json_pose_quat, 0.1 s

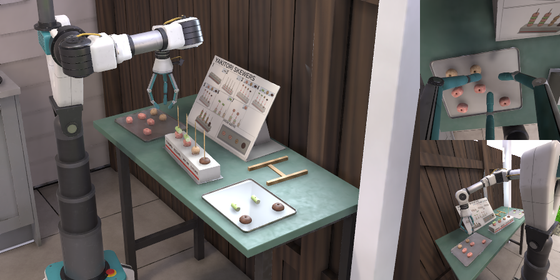R 431 186 93, -1 -2 -100, -44 -90 2, 41, tips 0 -27 199, 23 13 200, -24 14 199. Base. Camera -357 -2137 1156, 35 82 -45, 92 -40 -1
{"arm": {"position": [0.431, 0.186, 0.093], "rotation": [0.010, 0.975, -0.224, -0.004], "gripper": 0.041, "thumb": [0.000, -0.027, 0.199], "index": [0.023, 0.013, 0.200], "middle": [-0.024, 0.014, 0.199]}, "base": [0.000, 0.000, 0.000]}

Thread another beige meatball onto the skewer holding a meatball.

{"arm": {"position": [0.433, 0.225, 0.063], "rotation": [0.002, 0.973, -0.232, 0.001]}}
